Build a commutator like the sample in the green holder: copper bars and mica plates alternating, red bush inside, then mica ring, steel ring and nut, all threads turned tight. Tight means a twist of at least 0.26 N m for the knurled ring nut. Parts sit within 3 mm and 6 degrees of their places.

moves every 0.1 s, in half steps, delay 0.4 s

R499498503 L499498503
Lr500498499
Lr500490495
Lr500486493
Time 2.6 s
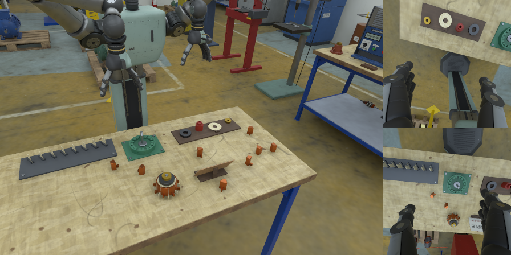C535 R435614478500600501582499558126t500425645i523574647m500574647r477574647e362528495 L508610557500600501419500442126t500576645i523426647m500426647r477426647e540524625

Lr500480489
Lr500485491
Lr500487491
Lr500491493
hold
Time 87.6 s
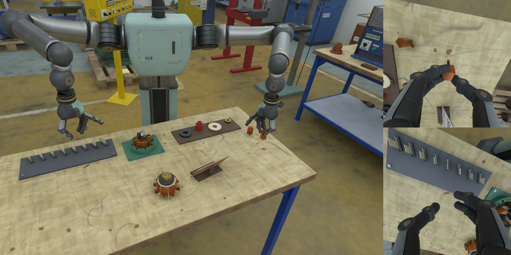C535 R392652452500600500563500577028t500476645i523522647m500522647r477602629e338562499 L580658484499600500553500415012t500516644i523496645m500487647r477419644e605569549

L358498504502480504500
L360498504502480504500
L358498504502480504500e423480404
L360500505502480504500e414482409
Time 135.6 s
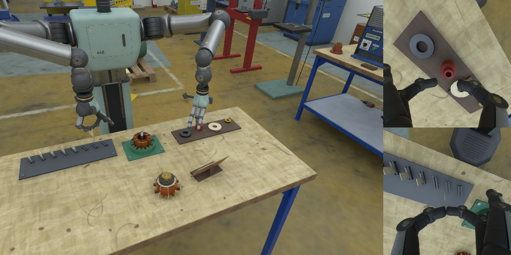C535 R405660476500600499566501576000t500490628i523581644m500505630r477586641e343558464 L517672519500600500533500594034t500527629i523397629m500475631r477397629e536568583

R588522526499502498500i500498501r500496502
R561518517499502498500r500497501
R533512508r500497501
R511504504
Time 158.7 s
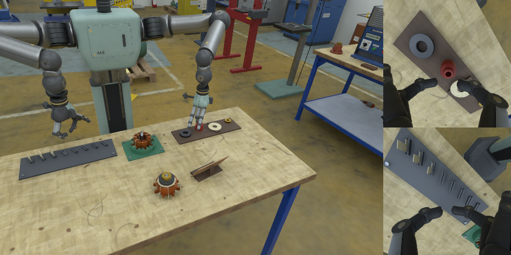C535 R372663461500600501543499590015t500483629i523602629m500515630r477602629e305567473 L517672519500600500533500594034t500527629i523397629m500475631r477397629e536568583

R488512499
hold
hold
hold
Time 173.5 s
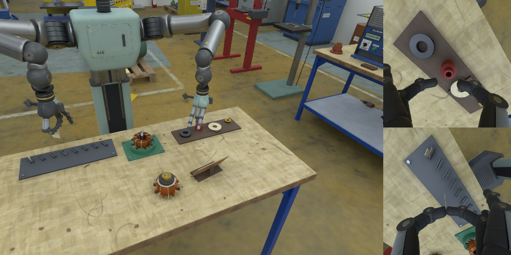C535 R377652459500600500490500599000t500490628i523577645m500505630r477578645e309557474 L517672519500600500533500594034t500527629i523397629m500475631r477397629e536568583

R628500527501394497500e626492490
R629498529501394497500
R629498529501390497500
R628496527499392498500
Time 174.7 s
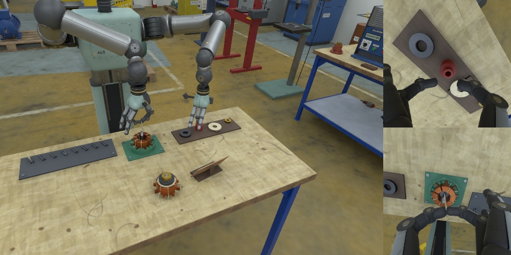C535 R455652475501600501427501431000t500490628i523577645m500505630r477578645e385547479 L518672519500600500533500594034t500527629i523397629m500475631r477397629e536568583

R498534501
R496518502
hold
hold
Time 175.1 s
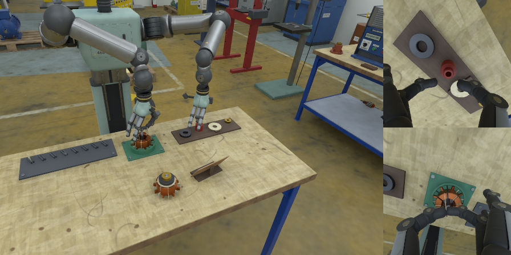C535 R457662475501600501433502426000t500490628i523577645m500505630r477578645e389553479 L517672519500600500533500594034t500527629i523397629m500475631r477397629e536568583

hold
R498498501
hold
hold
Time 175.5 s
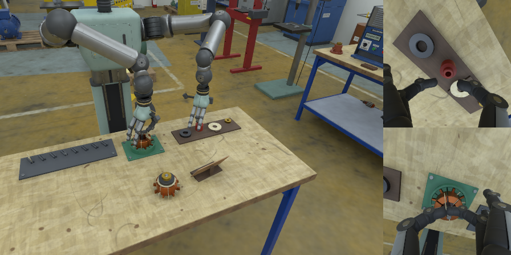C535 R457665476501600501432502426000t500490628i523577645m500505630r477578645e390555478 L518672519500600500533500594034t500527629i523397629m500475631r477397629e536568583

R496498500
hold
hold
hold
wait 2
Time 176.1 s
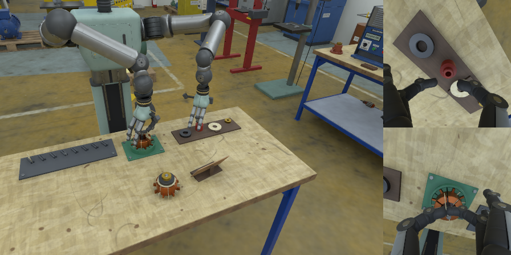C535 R457665475501600501432502426000t500490628i523577645m500505630r477578645e390555478 L518672519500600500533500594034t500527629i523397629m500475631r477397629e536568583

hold
R496498502499500503500
R496498502495500504500
R496498502493500508500
R496500502491502509500
R496506502495502507500
R496512500497500504500
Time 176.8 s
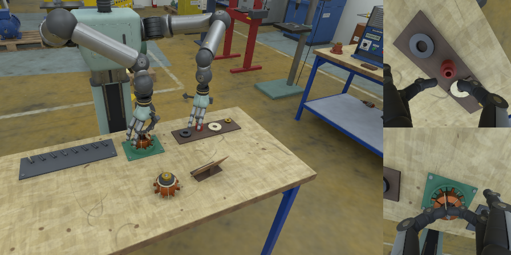C535 R457665475499600500432499426000t500490628i523577645m500505630r477578645e391555479 L518672519500600500533500594034t500527629i523397629m500475631r477397629e536568583

R496520500
R497524499
R498526501
R497528504
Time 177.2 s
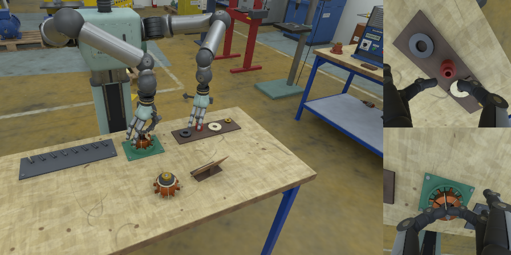C535 R457666475494600496432493427000t500490628i523577645m500505630r477578645e395555482 L518672519500600500533500594034t500527629i523397629m500475631r477397629e536568583

R497522504
R498514501
R498508501
hold
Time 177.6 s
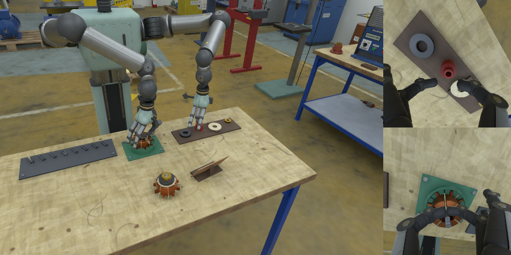C535 R457672475494600496432493427000t500490628i523577645m500505630r477578645e397559481 L518672519500600500533500594034t500527629i523397629m500475631r477397629e536568583

hold
hold
R496500502t500501499m500497498
Rt500500499m500499500
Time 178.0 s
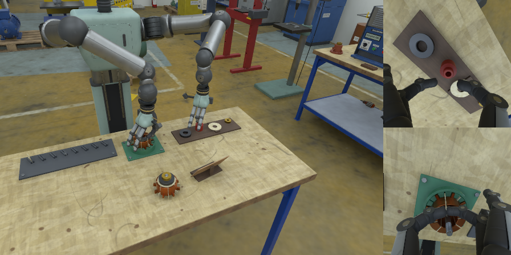C535 R457675475494600495432493427000t500490628i523577645m500505630r477578645e397561481 L518672519500600500533500594034t500527629i523397629m500475631r477397629e536568583

Rt500499500m500501500
R498498501t500499500
Rt500499500m500501500
R498494501t500498500m500501500
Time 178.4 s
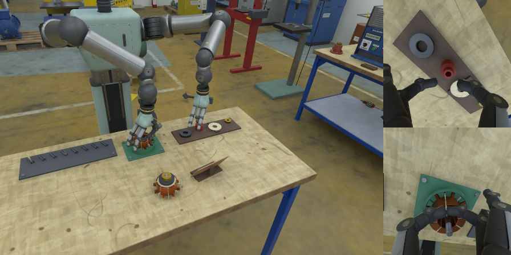C535 R457675475494600495432493427000t500490628i523577645m500506630r477578645e397561481 L518672519500600500533500594034t500527629i523397629m500475631r477397629e536568583

R496480502t500495500i500502499m500505499r500502499
R496462502t500493500i500512493m500509499r500512494
R496444500t500495500i500514492m500508500r500517491
R491434500500504500500i500518489r500516490
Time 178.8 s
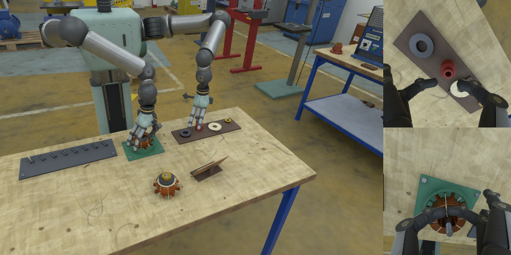C535 R457675475494600495432493427001t500489628i523577645m500507631r477578645e397561481 L518672519500600500533500594034t500527629i523397629m500475631r477397629e536568583

R474444497499518498500i500514491r500512491
R454466491499532498500i500511492r500505496
R423482484498554496500
R397494476497574495500r500504496
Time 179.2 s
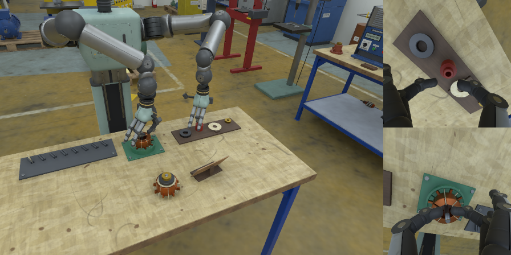C535 R456664475494600495431493428014t500483628i523591638m500515630r477594636e394554482 L518672519500600500533500594034t500527629i523397629m500475631r477397629e536568583

R378500472497588495500i500502498r500504496e387506450
R369500472497596495500r500504496e378508459
R363498473497600495500r500502498e366512467
R365498474497600495500e365516479
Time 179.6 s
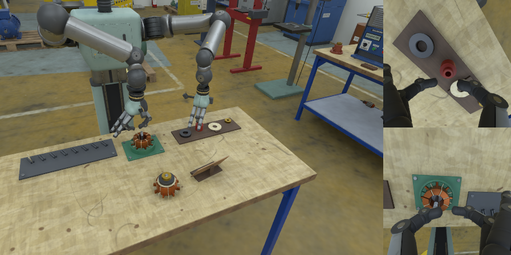C535 R441659472495600496409494460016t500482628i523601630m500516630r477598633e378551474 L518672519500600500533500594034t500527629i523397629m500475631r477397629e536568583

R367500473498600496500e369518490
R364500472498602496500e363522502
R362500471498602496500e363524515
R362500471498600496500e363526529
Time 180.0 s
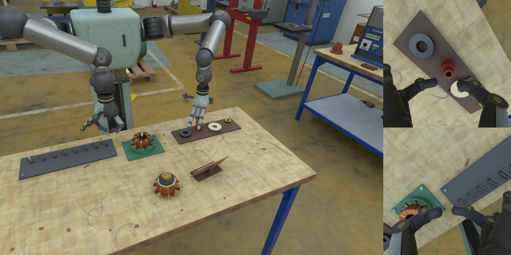C535 R413659465497600497405498532016t500482628i523602629m500516630r477596635e348553466 L517672519500600500533500594034t500527629i523397629m500475631r477397629e536568583

R364500470499600498500e372532538
R366502471501600497500e380538547
R367516473501602497500e390544553
R372530473499598498500
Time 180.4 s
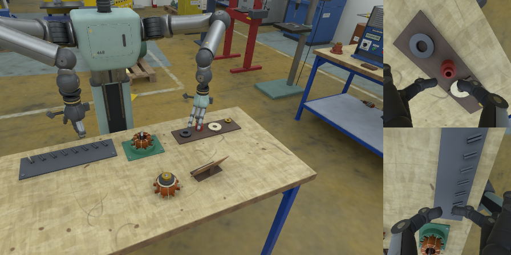C535 R383659458499600498454501589016t500482628i523602629m500516630r477595635e317558469 L517672519500600500533500594034t500527629i523397629m500475631r477397629e536568583

R389546478500584500500
R409556482500568500500
R438546488500546500500
R461532492500530500500
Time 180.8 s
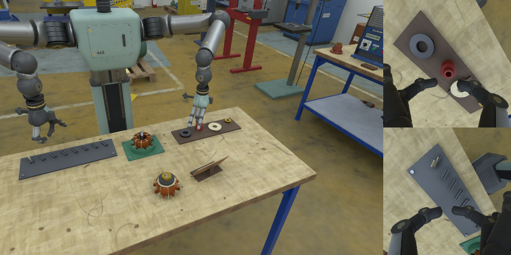C535 R355663452500600500528500596016t500482628i523602629m500516630r477595635e291568481 L517672519500600500533500594034t500527629i523397629m500475631r477397629e536568583

R484514499
R496502502498504501500
R501498502
hold
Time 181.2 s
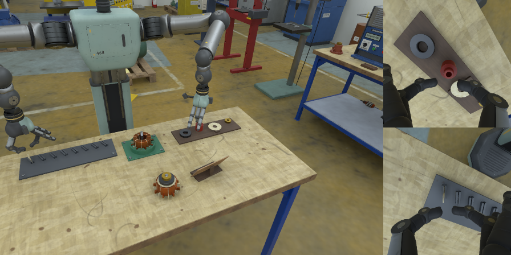C535 R339673448501600501562499578016t500482628i523602629m500516630r477595635e283576488 L517672519500600500533500594034t500527629i523397629m500475631r477397629e536568583

hold
hold
hold
R502498504
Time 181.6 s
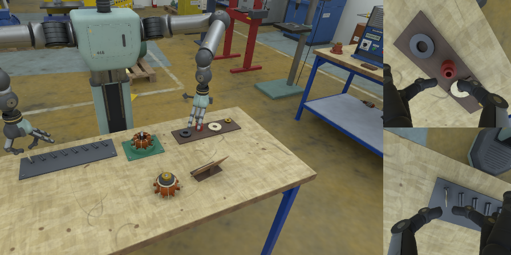C535 R339674448500600500564500577016t500482628i523602629m500516630r477595635e283577488 L517672519500600500533500594034t500527629i523397629m500475631r477397629e536568583

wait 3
R497502504
R497506504500502500500
R497512504
R499516503
R501520502
